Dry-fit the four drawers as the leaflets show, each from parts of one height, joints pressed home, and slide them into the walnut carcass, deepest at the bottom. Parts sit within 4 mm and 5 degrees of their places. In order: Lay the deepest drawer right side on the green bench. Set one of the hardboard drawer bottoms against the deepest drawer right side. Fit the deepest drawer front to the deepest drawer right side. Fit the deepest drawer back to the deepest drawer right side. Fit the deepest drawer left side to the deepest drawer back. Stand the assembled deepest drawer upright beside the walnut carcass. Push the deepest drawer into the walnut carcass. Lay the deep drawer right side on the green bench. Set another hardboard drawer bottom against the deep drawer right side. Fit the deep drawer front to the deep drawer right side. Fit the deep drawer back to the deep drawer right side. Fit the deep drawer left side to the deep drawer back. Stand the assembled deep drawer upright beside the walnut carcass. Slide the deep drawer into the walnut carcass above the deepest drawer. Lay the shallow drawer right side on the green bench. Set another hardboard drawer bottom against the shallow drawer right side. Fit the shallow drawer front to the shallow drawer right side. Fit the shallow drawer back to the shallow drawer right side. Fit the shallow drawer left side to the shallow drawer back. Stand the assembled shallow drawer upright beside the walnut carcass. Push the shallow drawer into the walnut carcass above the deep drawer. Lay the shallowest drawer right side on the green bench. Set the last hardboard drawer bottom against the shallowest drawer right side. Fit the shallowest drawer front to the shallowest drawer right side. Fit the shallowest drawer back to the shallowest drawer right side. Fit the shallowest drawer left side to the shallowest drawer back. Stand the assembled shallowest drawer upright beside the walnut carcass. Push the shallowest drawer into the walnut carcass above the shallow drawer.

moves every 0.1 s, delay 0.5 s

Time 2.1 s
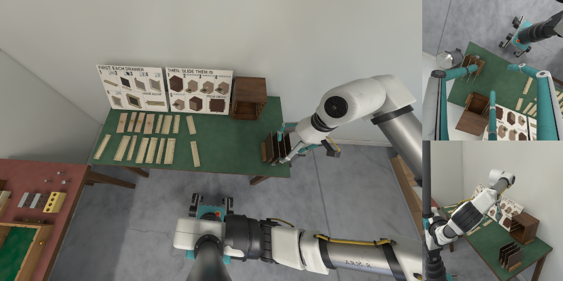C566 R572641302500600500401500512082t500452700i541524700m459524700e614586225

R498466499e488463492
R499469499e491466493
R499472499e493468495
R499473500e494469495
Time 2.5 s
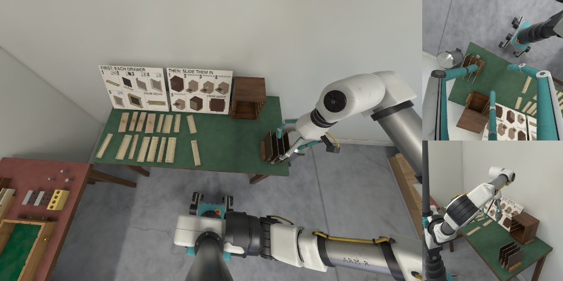C566 R572641307500600500401500512082t500452700i541524700m459524700e610581226

R499472500e494469496
R498473500e495470497
R498472499e495470497
R498474499e496471497
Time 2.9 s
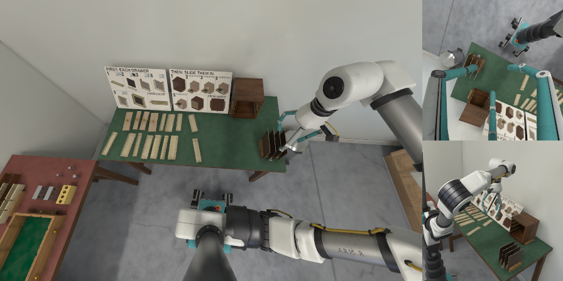C566 R573639314500600500401500512082t500452700i541524700m459524700e606577231

R499473499e496471497
R499473499e496471498
R499472500e496471498
R498474500e497471498
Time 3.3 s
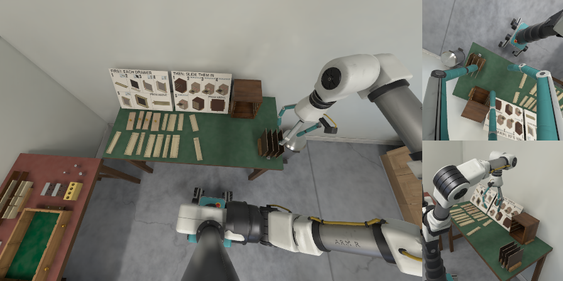C566 R574639320500600500401500512082t500452700i541524700m459524700e604575235

R498474500e497471498
R499473499e497471498
R499472499e497471498
R499472499e499473499
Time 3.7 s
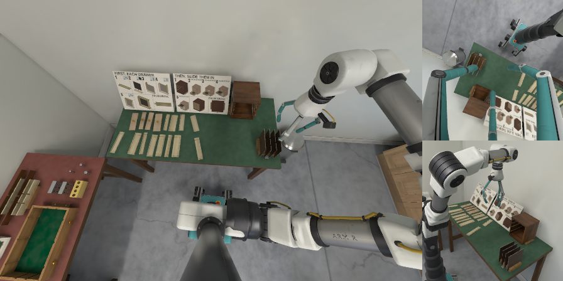C566 R574639323500600500401500512082t500452700i541524700m459524700e602574238

R498473499e501474500
R498475499e503475501
R499479499e505476501
R499485499e505483501
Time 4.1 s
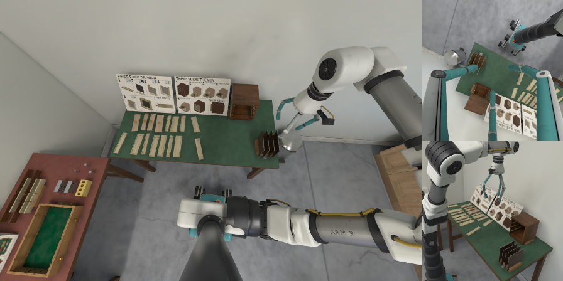C566 R574640326500600500401499512082t500452700i541524700m459524700e600572240

Re504492501
hold
hold
hold
